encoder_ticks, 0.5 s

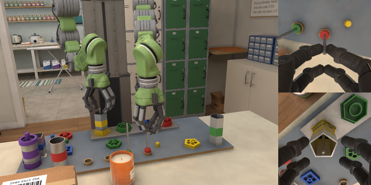R joints -15 -13 53 76 115 154 76, 460 -95 993, 1 0 -100, 59 81 1, 47, tips 19 -30 146, 18 33 146, -18 32 146, -18 -33 146. L joints -14 59 4 24 147 106 82, 679 53 981, 0 0 -100, -20 98 0, 2, tips 18 8 147, 18 -9 147, -18 -7 146, -18 6 146. Torso joints 830. Base. Camera 1380 -141 1335, -93 21 -30, 23 97 -3
1875,1902,2646,2913,3355,3799,2916,47,19,-30,146,18,33,146,-18,32,146,-18,-33,146,1893,2723,2089,2323,3715,3249,2980,2,18,8,147,18,-9,147,-18,-7,146,-18,6,146,830,0,0,2048

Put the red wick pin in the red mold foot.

1908,2126,2644,2657,3417,3725,2946,47,19,-31,146,18,31,146,-18,32,147,-18,-32,146,1896,2701,2080,2413,3673,3332,2930,0,18,-3,142,18,7,140,-18,7,140,-18,-7,140,833,0,0,2048
